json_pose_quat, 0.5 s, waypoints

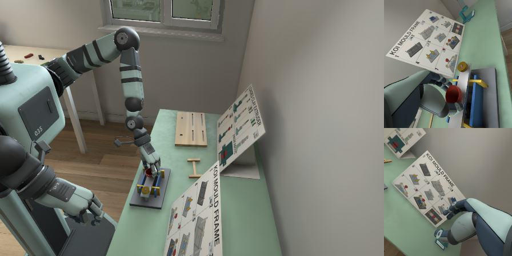R 405 -300 329, 1 0 -100, 100 -1 1, 34, tips 12 16 104, 20 63 105, 5 63 105, -8 34 55. L 450 52 98, 2 -3 -100, -77 63 -3, 40, tips 14 -13 104, 18 -66 106, 3 -65 106, -9 -34 55. Base. Camera 637 -561 792, -5 80 -60, 99 10 6
{"right": {"position": [0.405, -0.300, 0.329], "rotation": [0.002, 0.709, 0.705, 0.005], "gripper": 0.034, "thumb": [0.012, 0.016, 0.104], "index": [0.020, 0.063, 0.105], "middle": [0.005, 0.063, 0.105], "ring": [-0.008, 0.034, 0.055]}, "left": {"position": [0.450, 0.052, 0.098], "rotation": [0.004, -0.428, 0.904, -0.017], "gripper": 0.040, "thumb": [0.014, -0.013, 0.104], "index": [0.018, -0.066, 0.106], "middle": [0.003, -0.065, 0.106], "ring": [-0.009, -0.034, 0.055]}, "base": [0.000, 0.000, 0.000]}

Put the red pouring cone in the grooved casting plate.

{"right": {"rotation": [0.002, 0.709, 0.705, 0.004], "gripper": 0.035, "index": [0.020, 0.062, 0.105], "ring": [-0.008, 0.034, 0.056]}, "left": {"gripper": 0.055, "thumb": [0.013, -0.005, 0.104], "index": [0.019, -0.073, 0.105], "middle": [0.005, -0.073, 0.105]}}
